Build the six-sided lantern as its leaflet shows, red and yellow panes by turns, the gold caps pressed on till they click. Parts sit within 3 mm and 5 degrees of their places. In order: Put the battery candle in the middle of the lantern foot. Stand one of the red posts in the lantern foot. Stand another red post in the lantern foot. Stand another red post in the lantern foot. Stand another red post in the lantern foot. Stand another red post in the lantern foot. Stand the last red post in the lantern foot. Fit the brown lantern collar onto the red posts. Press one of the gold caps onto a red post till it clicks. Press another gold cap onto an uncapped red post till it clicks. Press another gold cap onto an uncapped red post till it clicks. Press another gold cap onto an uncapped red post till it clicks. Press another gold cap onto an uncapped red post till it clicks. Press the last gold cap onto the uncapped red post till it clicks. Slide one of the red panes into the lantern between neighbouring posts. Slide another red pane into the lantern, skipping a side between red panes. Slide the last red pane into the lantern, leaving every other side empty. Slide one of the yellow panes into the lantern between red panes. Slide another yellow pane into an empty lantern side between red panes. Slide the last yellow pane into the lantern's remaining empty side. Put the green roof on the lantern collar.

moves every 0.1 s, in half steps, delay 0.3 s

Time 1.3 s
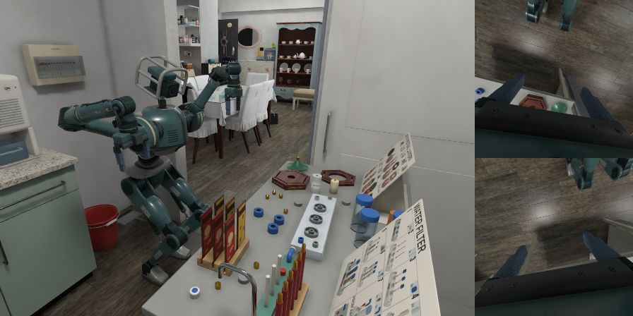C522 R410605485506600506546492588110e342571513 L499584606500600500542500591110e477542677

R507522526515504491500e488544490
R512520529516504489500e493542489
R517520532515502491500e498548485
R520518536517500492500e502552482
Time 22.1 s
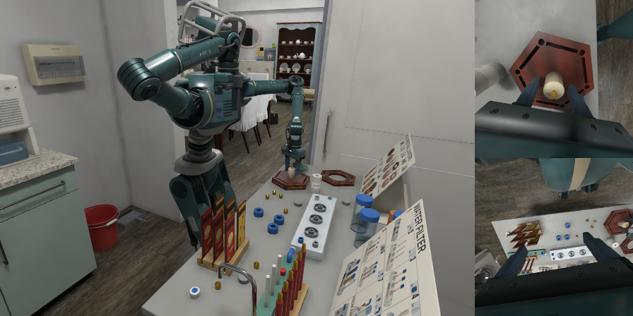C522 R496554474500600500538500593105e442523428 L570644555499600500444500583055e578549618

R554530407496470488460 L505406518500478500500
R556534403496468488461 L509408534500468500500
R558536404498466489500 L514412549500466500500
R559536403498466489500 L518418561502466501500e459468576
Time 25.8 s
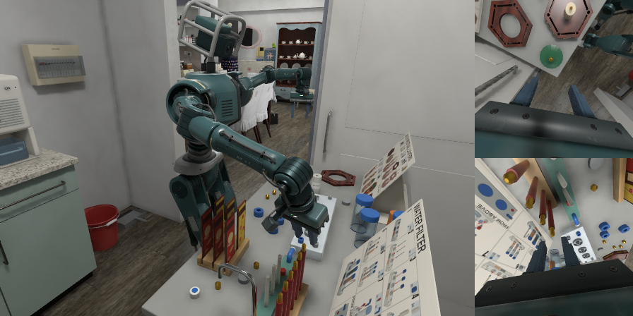C522 R548612388529591529428501570030e477549422 L584588600500600500402500522060e548540665

R502564501
R499550502
R500530500
R500510500
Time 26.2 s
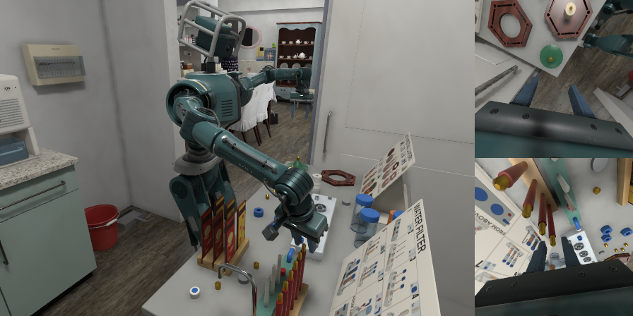C522 R548620388528591529428500570030e479553422 L584588600500600500402500522060e548540665

hold
R498500499
R498500499500500500470
R500500500
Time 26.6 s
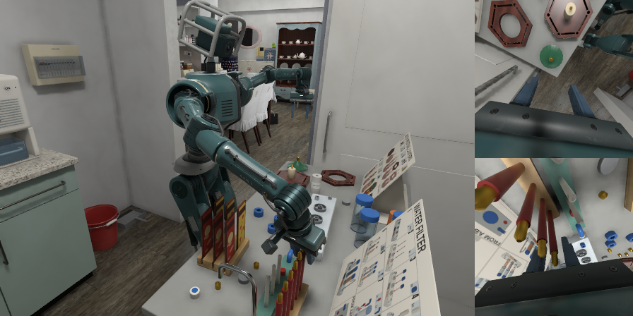C522 R548627388528591529428500570030e481557423 L584588600500600500402500522060e548540665

hold
hold
hold
hold
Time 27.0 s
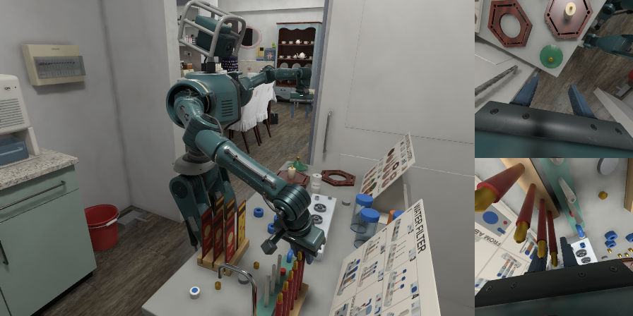C522 R548627388528591529428500570021e481557423 L584588600500600500402500522060e548540665

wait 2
R500480500
R501458503
R503446514e477466492
R506450532e471462494
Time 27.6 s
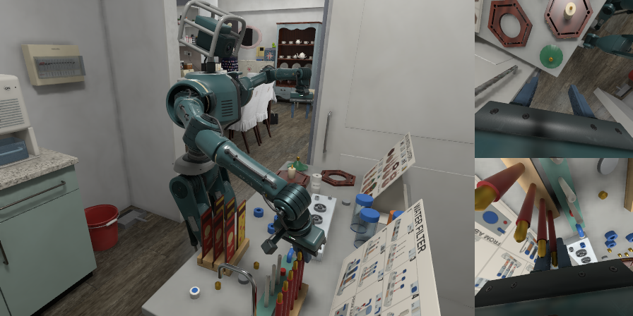C522 R548627388528591529428500570013e481557423 L584588600500600500402500522060e548540665

R511456561e455462493
R516464591501498498500e450470492
R520470607e458474495
R521478613
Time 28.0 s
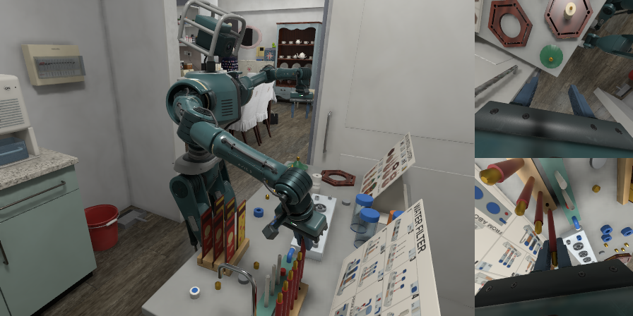C522 R548618391528591529428500570013e476551422 L584588600500600500402500522060e548540665

R521486617
R521488617
R521488617e503486502
R522490615e518480505
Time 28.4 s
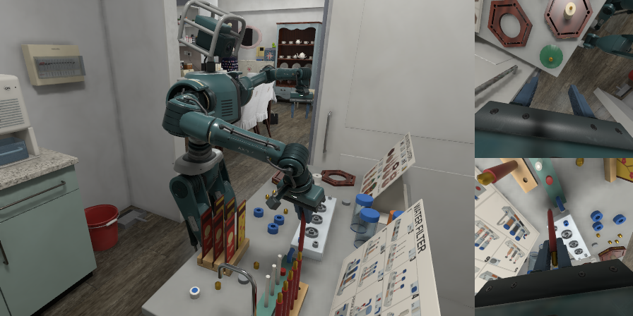C522 R552612411528591529428501569013e468545421 L584588600500600500402500522060e548540665

R522492615502498501500e525480506
R521492617e535482508
R519492616501498498500e539480510
R521492617501498498500e548478514
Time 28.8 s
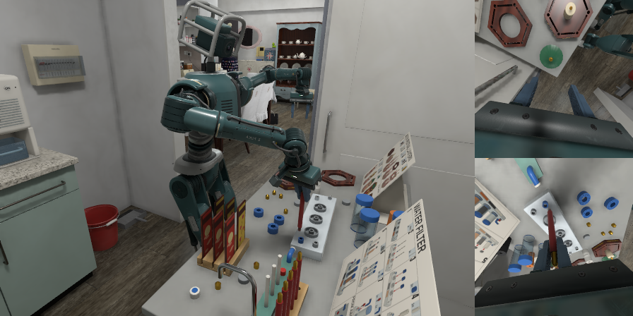C522 R557609436528591529428501569013e468542421 L584588600500600500402500522060e548540665

R520492614e555476518
R520492614e565476524
R520492614e566472530
R520492614501498498500e571472538
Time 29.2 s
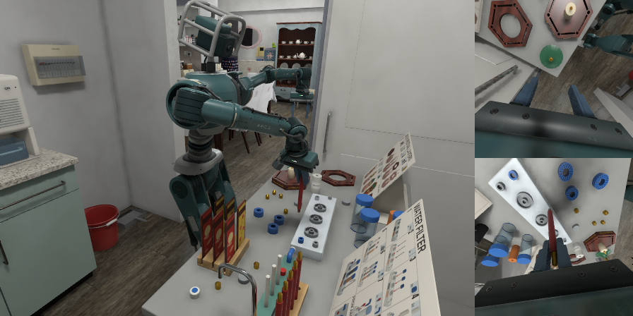C522 R561608460528591529427501568013e476538423 L584588600500600500402500522060e548540665

R519492616
R519490616
R521492617e579474559
R521492617502498501500e578474568
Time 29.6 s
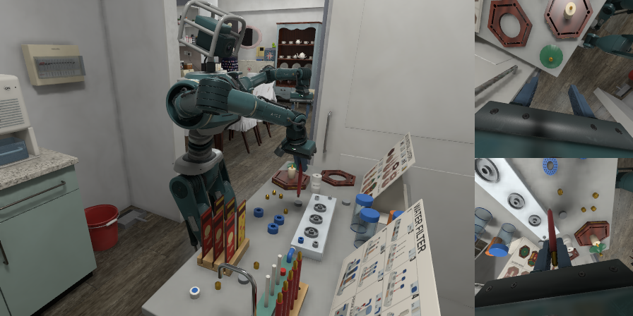C522 R565606484528591530427500568013e490532429 L584588600500600500402500522060e548540665

R522492615
R520492614
R520492614e563482584
R520492614
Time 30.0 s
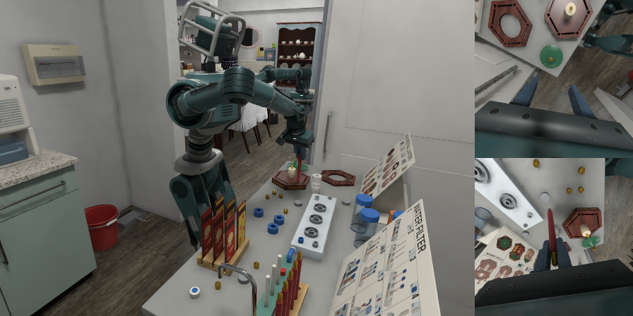C522 R570605508528591530426500567013e506527441 L584588600500600500402500522060e548540665

R520492614
R522494615500498500500
R522500615e544506599
R520506614
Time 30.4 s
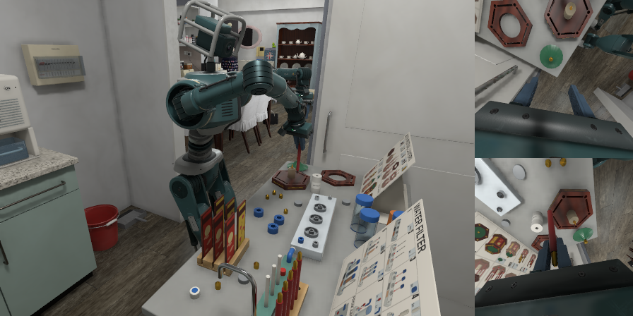C522 R574603532527591531426500567013e520524459 L584588600500600500402500522060e548540665

R519516609
R517530601501498498500
R514548575e520534577
R510558551e516544553
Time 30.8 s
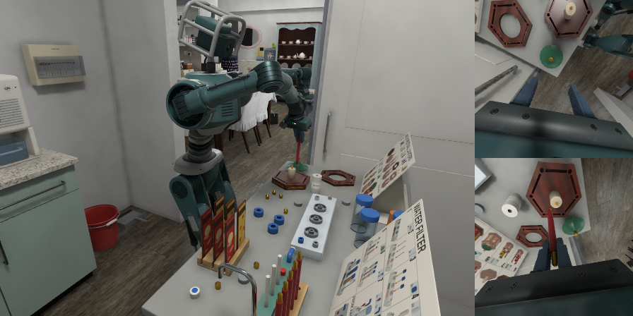C522 R578603556527591531425500566013e529526479 L584588600500600500402500522060e548540665

R506556525e514550523
R502546508e510544506
R502530501e506530499
R500516500e504520498
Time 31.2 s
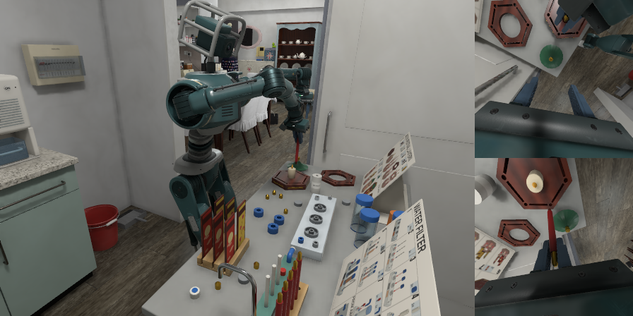C522 R581612573527591531425500566013e534534494 L584588600500600500402500522060e548540665

Re502510497
hold
hold
hold
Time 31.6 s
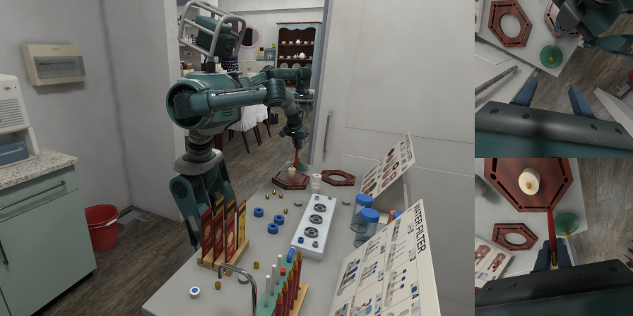C522 R582619574527591531425500566013e536541495 L584588600500600500402500522060e548540665

hold
R501506498
R501510498
R500518500
R500522500e503522499
R500524500e503532495
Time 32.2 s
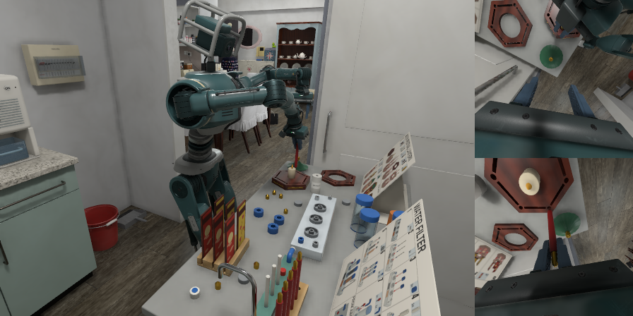C522 R582619574527591531425500566013e536541495 L584588600500600500402500522060e548540665

R500522500e502526497
Re501516498
hold
R498500499
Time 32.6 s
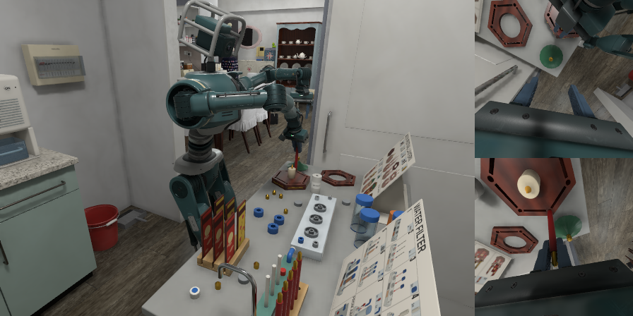C522 R582624574527591531425500566013e536546494 L584588600500600500402500522060e548540665

hold
R500502500498500499517
hold
hold
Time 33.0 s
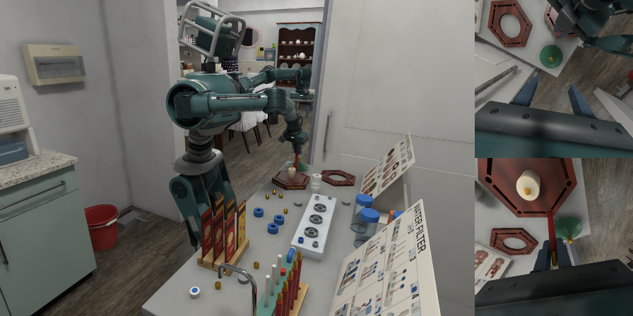C522 R582625574527591531425500566013e537548494 L584588600500600500402500522060e548540665

hold
R500496500
R500478500
R500458500
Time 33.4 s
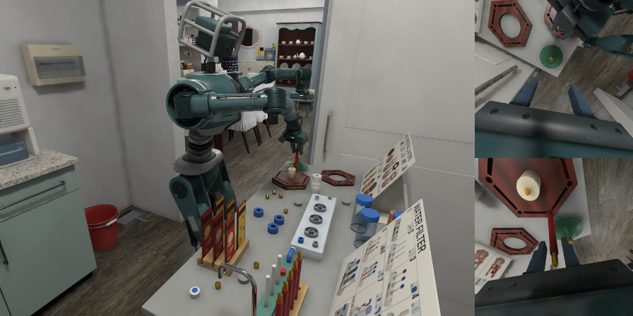C522 R582625574527591530425501566030e537547495 L584588600500600500402500522060e548540665

R500436500
R499426497
R499430487e493458481
R495444471499502502500
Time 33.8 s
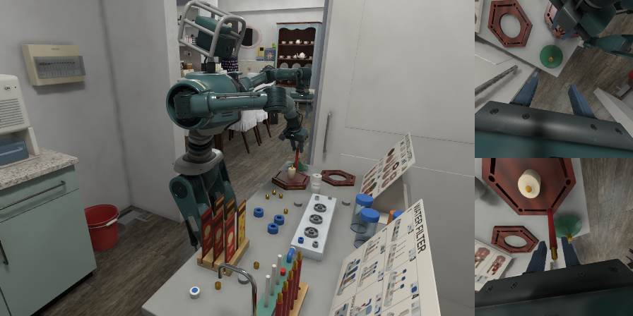C522 R582621574527591530425501566030e536545494 L584588600500600500402500522060e548540665

R490460441499504502500
R483472414498504503500
R481482396498504503500e472474409
R478488389498506503500e466476408
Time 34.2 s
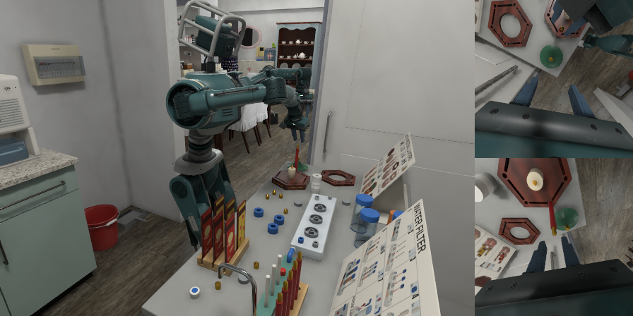C522 R581607571527591530425501566030e535537489 L584588600500600500402500522060e548540665

R479494387498506503500e461482409
R479500387498506503500
R479502387496504502500
R479504387496504502500
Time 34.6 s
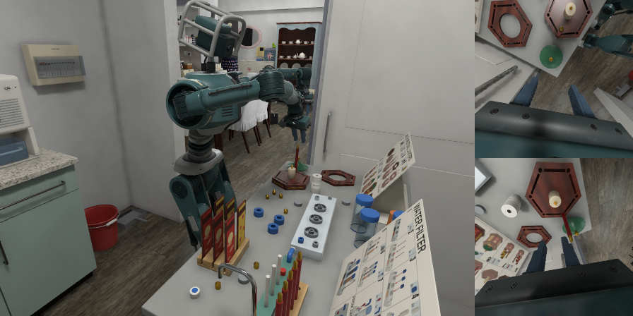C522 R577602551527592528427500569030e529532472 L584588600500600500402500522060e548540665

R477504386497506505500e440498422
R477504386497506505500e435498426
R479500387496506502500e432502431
R479502390496504502500e432508436
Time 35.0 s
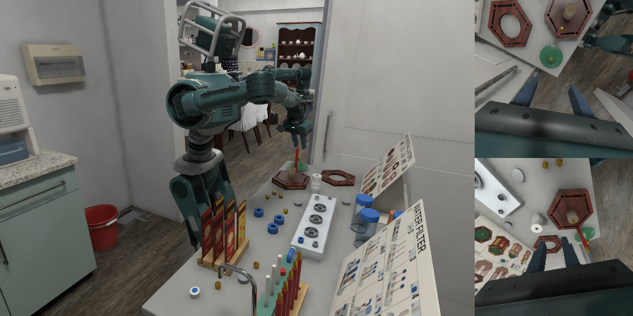C522 R573602528527593525430501571030e519531453 L584588600500600500402500522060e548540665

R479502387498504503500e429510441
R479502387498506503500
R479502387496506502500
R479504395496506502500
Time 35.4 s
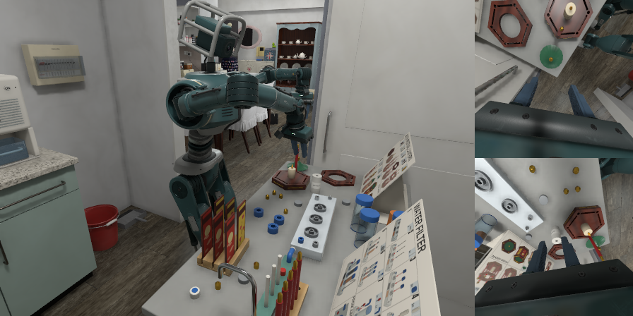C522 R568603505526594523433501574030e505532439 L584588600500600500402500522060e548540665

R486502432498504503500
R494502475
R501500498
hold
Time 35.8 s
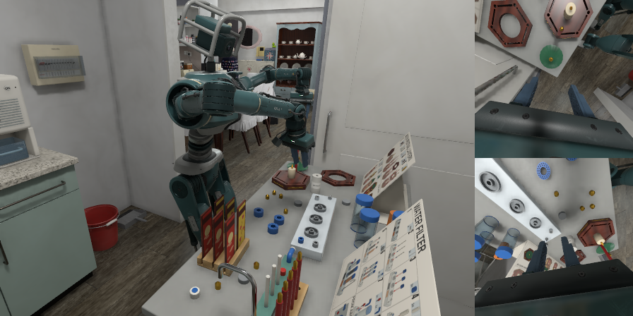C522 R563603481525595520436501576030e490535428 L584588600500600500402500522060e548540665

R500500493
R491500454500502500500e473500490
R484502412499504502500
R478500389498504503500
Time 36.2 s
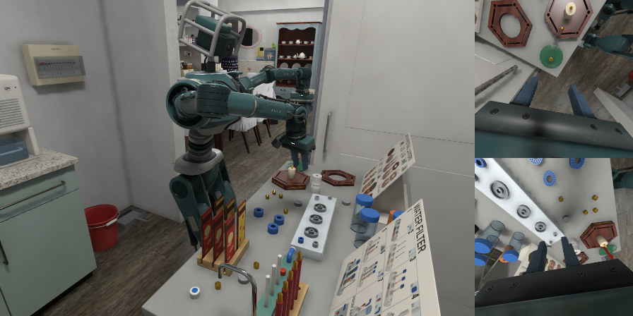C522 R563603478524595520436500577030e488536427 L584588600500600500402500522060e548540665

R477502386498504503500
R479502387496506502500
R479504387496506502500e454510490
R478502389498506503500e464504494
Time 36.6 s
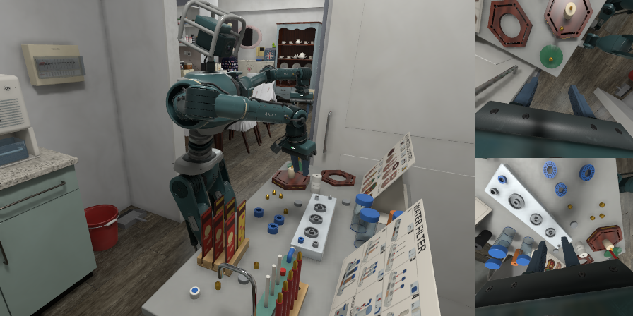C522 R560604463523595519438500578030e479538424 L584588600500600500402500522060e548540665

R477500386498506503500
R477502386496506502500
R479504387496506502500
R479502387498506503500
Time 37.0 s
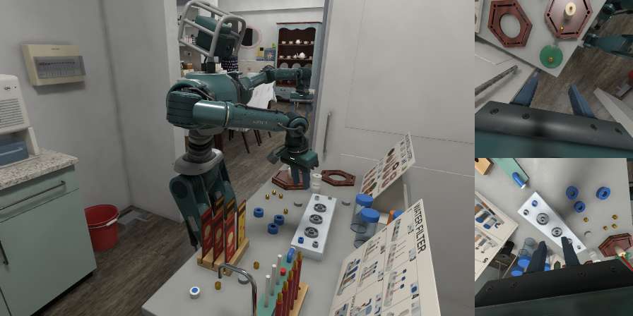C522 R555604440522596516441500581030e469540421 L584588600500600500402500522060e548540665

R478502389498504503500
R478504389498504503500e509500501
R479506387495506504500
R481506391496506502500
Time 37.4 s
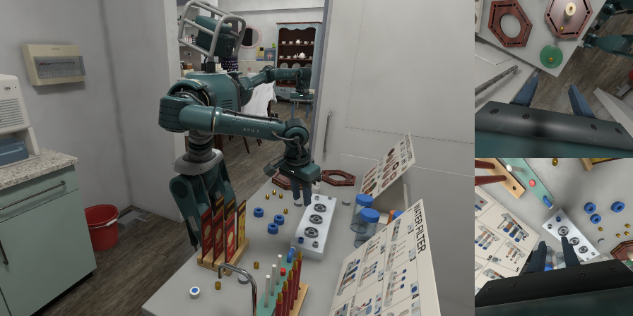C522 R550604417521597514444500583030e465543421 L584588600500600500402500522060e548540665

R481510396498506503500
R482514416498504503500
R489518439
R495524466497502501500
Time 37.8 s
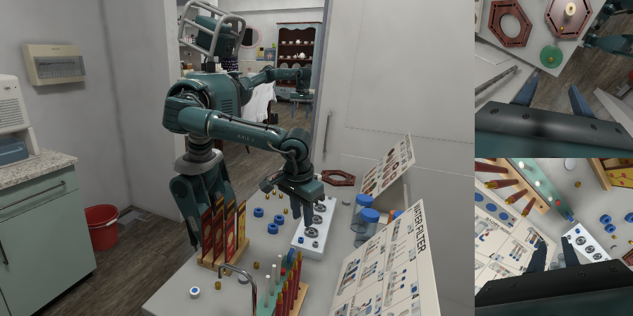C522 R546605394520597512447500585030e469544421 L584588600500600500402500522060e548540665

R499530487
R501524498
R500514500
hold
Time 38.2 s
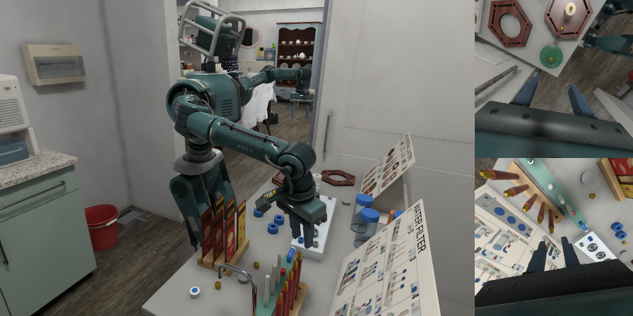C522 R543609380518598511449500586030e476547422 L584588600500600500402500522060e548540665

hold
hold
hold
hold
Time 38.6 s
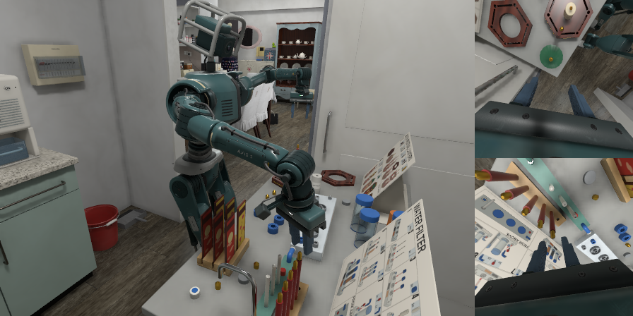C522 R543612380518598511449500586030e476549422 L584588600500600500402500522060e548540665

R500522500
R500544500e511510502
R500562500
R501562498
R500550500
R500530500
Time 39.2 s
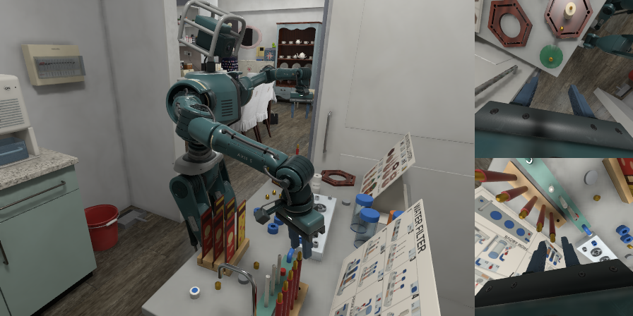C522 R543617380518598511449500586030e477550422 L584588600500600500402500522060e548540665

hold
R500504500
hold
R500500500500500500470
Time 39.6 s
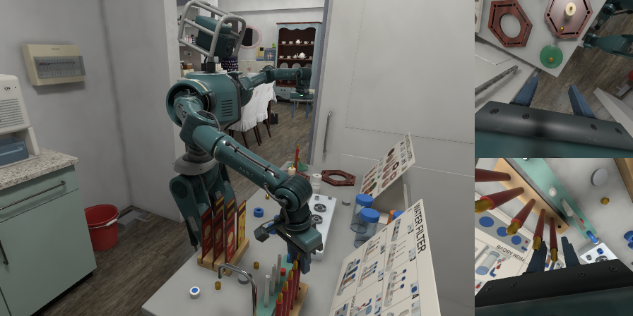C522 R543627380518598511449500586030e479554422 L584588600500600500402500522060e548540665

hold
hold
hold
hold
hold
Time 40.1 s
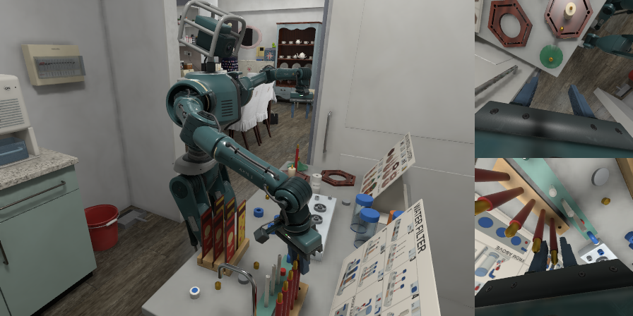C522 R543627380519598511449500586020e479555422 L584588600500600500402500522060e548540665

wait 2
R500480500
R499460502
R501448513500498500500
R503450528500496500500
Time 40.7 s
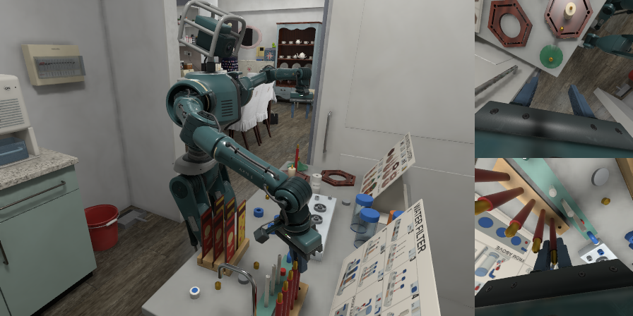C522 R543627380519598511449500586013e479555422 L584588600500600500402500522060e548540665

R505456555500494500500
R507464582500492500500e455472493
R509474602500490500500e458476495
R512484609502490501500e468484499
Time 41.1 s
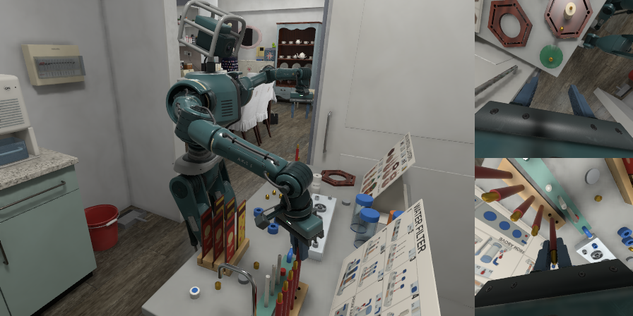C522 R543618382518598511448500585013e475550421 L584588600500600500402500522060e548540665

R509492612502490501500e477488499
R509496612502490501500
R509498612503490499500
R511500613503490499500
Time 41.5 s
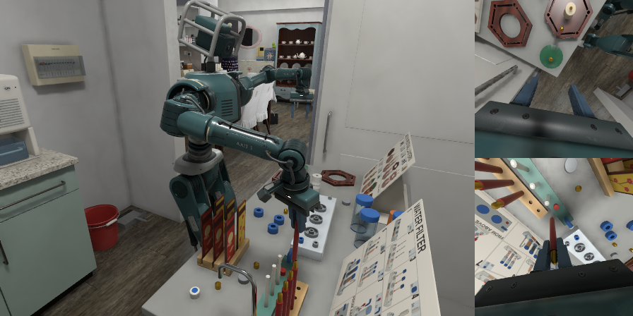C522 R545612401518598511443501582013e466545420 L584588600500600500402500522060e548540665

R511500613500490500500
R511500613500490500500e526484504
R509500612502490501500
R511500613503490499500
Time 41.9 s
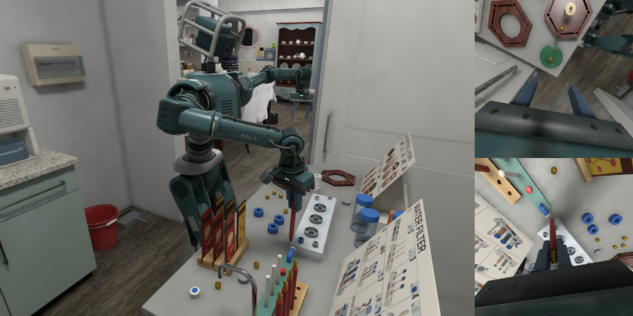C522 R547612425517598513437500578013e465544420 L584588600500600500402500522060e548540665

R511500611501492498500
R511500611500492500500
R509498612500490500500e562484518
R509500612502490501500e566480523
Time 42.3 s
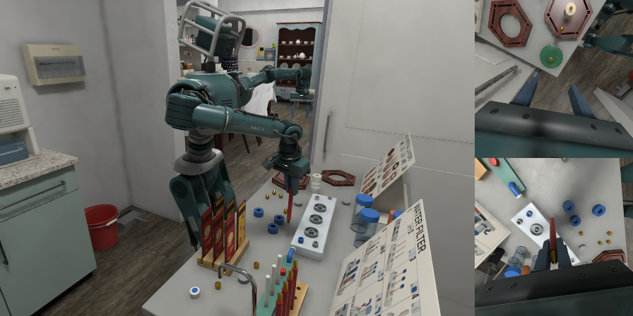C522 R550612448516598514432500573013e471542421 L584588600500600500402500522060e548540665

R509500612503490499500e570484528
R509500612502490501500e576486534
R511498611500490500500e579486540
R509500612500490500500e582486550
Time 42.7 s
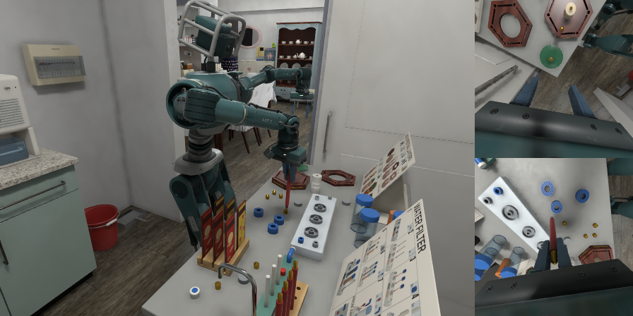C522 R552612471515598515427501569013e483538425 L584588600500600500402500522060e548540665

R511500611501490498500e579490555
R509500612501490498500e578492561
R509500612503490499500e574494566
R511498611502492501500
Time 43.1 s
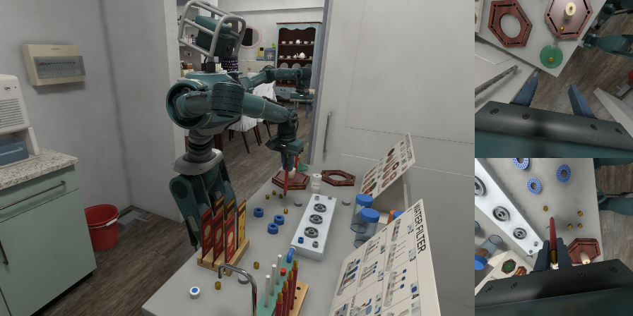C522 R554612495513598515423501564013e499535433 L584588600500600500402500522060e548540665

R512498612500492500500
R509500612500490500500
R509500612501490498500e556500587
R511500611501490498500
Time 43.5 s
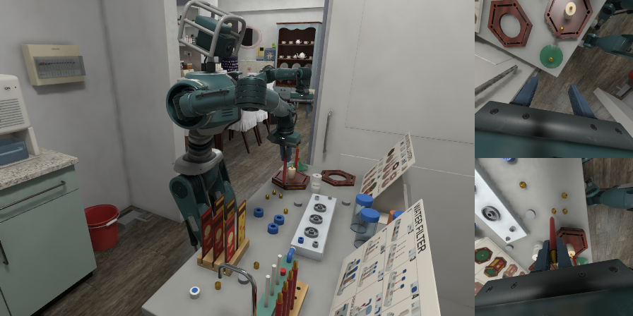C522 R556612518512598517419500558013e515534447 L584588600500600500402500522060e548540665

R511500611501490498500
R511504611500490500500
R510506608500492500500e531512597
R509508602501492498500
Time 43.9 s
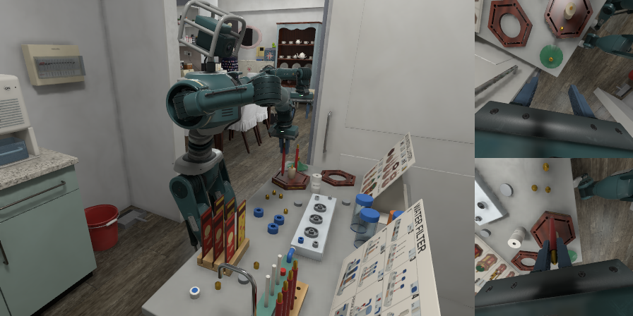C522 R559612541511598517415501553013e527534465 L584588600500600500402500522060e548540665

R507512582501492498500
R506516558
R504524531
R502528511
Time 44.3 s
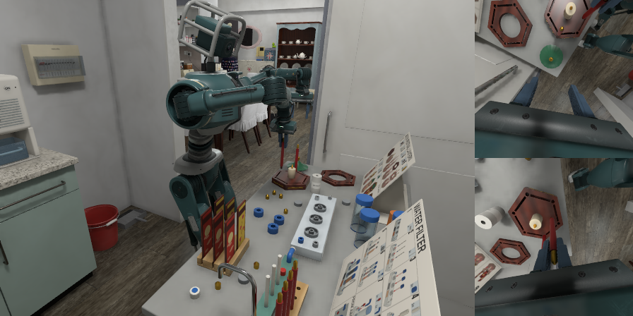C522 R561613564510598518412500547013e534538485 L584588600500600500402500522060e548540665

R500522500502498501500
R501512498
R500506500500500500500
hold
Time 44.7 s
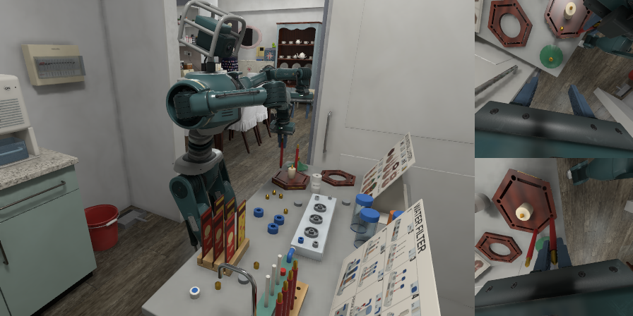C522 R561618572510598518411500545013e536542493 L584588600500600500402500522060e548540665

R500500500
hold
hold
R500504500
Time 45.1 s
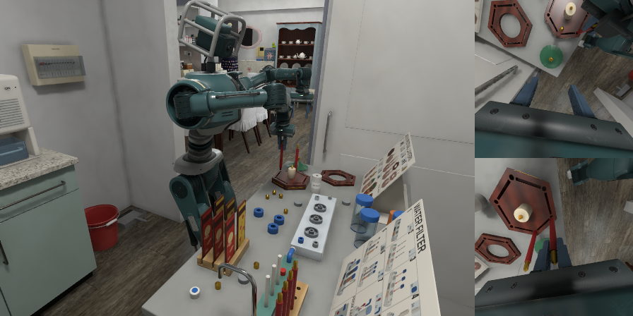C522 R561620572509598519410500545013e536543493 L584588600500600500402500522060e548540665

R500508500
R500516500
R502522501
R500524500
R498522499e501506506
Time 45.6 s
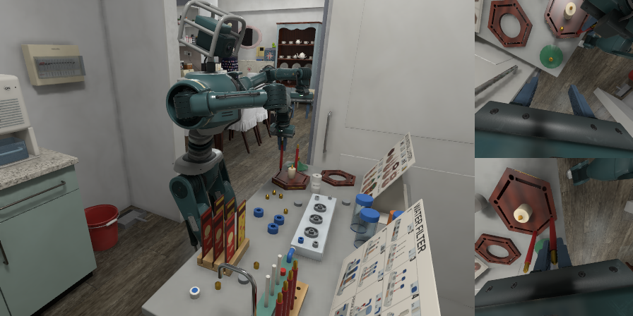C522 R561621572509598519410500545013e536544493 L584588600500600500402500522060e548540665

R500514500
hold
hold
hold
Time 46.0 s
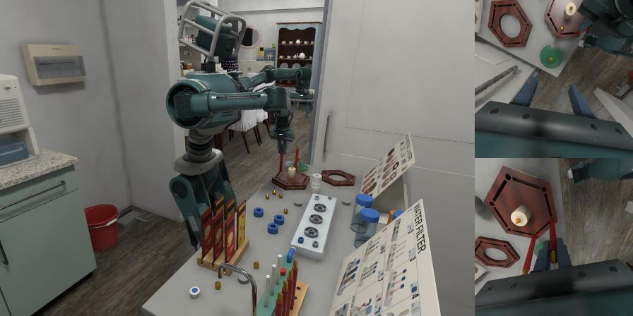C522 R562625572509598519411500545013e536546494 L584588600500600500402500522060e548540665

R500500500500500500517
hold
hold
hold
R500488500
